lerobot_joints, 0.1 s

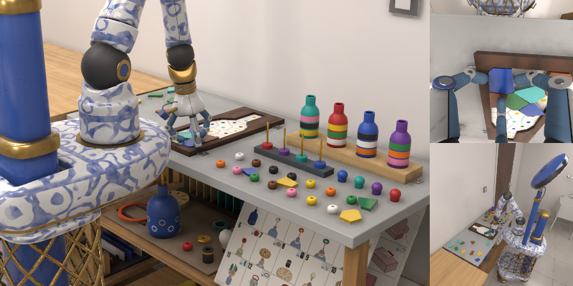R joints -13 28 0 141 -45 6 -5, 368 51 18, 12 -5 -99, 46 89 1, 48, tips 0 -34 135, 27 16 133, -27 16 133. Torso joints 519. Base. Camera -812 -1275 708, 64 67 -36, 72 -69 0
{"j1.pos": -13.4, "j2.pos": 28.0, "j3.pos": -0.3, "j4.pos": 141.5, "j5.pos": -45.5, "j6.pos": 6.3, "j7.pos": -4.6, "grip.pos": 34, "thumb_x.pos": 0.0, "thumb_y.pos": -33.7, "thumb_z.pos": 134.9, "index_x.pos": 27.2, "index_y.pos": 15.6, "index_z.pos": 132.6, "middle_x.pos": -27.2, "middle_y.pos": 15.8, "middle_z.pos": 132.7, "t1.pos": 518.6, "forward.pos": 0.0, "left.pos": 0.0, "turn_left.pos": 0.0}

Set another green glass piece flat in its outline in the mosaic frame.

{"j1.pos": -12.4, "j2.pos": 27.6, "j3.pos": 0.5, "j4.pos": 141.5, "j5.pos": -45.3, "j6.pos": 6.8, "j7.pos": -5.1, "grip.pos": 35, "thumb_x.pos": 0.0, "thumb_y.pos": -33.7, "thumb_z.pos": 133.9, "index_x.pos": 29.6, "index_y.pos": 16.3, "index_z.pos": 134.6, "middle_x.pos": -28.5, "middle_y.pos": 16.3, "middle_z.pos": 133.6, "t1.pos": 518.6, "forward.pos": 0.0, "left.pos": 0.2, "turn_left.pos": 0.0}
